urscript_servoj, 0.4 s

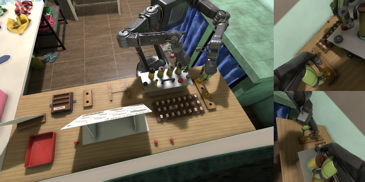R joints 97 73 -82 119 78 -71 34, 460 -285 966, 0 -1 -100, 97 25 0, 55, tips 15 12 125, 24 82 125, 6 82 125, -10 40 66, -21 39 60. L joints 88 -2 -88 62 -111 58 -149, 577 -146 882, 0 0 -100, -79 62 0, 35, tips 15 -22 124, 24 -72 126, 7 -72 125, -10 -40 66, -21 -39 59. Torso joints 328. Base. Camera 724 -847 1645, -38 28 -88, 59 81 1
servoj([1.6845, 1.2776, -1.4299, 2.0797, 1.3625, -1.2305, 0.5849]) # right
rq_move(109) # right
set_thumb([0.015, 0.012, 0.125]) # right
set_index([0.024, 0.082, 0.125]) # right
set_middle([0.006, 0.082, 0.125]) # right
set_ring([-0.010, 0.040, 0.066]) # right
set_little([-0.021, 0.039, 0.060]) # right
servoj([1.5401, -0.0364, -1.5438, 1.0856, -1.9322, 1.0090, -2.5940]) # left
rq_move(161) # left
set_thumb([0.015, -0.022, 0.124]) # left
set_index([0.024, -0.072, 0.126]) # left
set_middle([0.007, -0.072, 0.125]) # left
set_ring([-0.010, -0.040, 0.066]) # left
set_little([-0.021, -0.039, 0.059]) # left
set_torso([0.328])
set_base([0.000, 0.000, 0.0000])

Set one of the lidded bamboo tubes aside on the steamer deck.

servoj([1.6827, 1.2790, -1.4305, 2.0823, 1.3594, -1.2276, 0.5871]) # right
rq_move(136) # right
set_thumb([0.015, 0.018, 0.124]) # right
set_index([0.024, 0.077, 0.125]) # right
set_middle([0.006, 0.077, 0.125]) # right
set_little([-0.021, 0.038, 0.060]) # right
set_index([0.024, -0.072, 0.125]) # left
set_little([-0.021, -0.039, 0.060]) # left
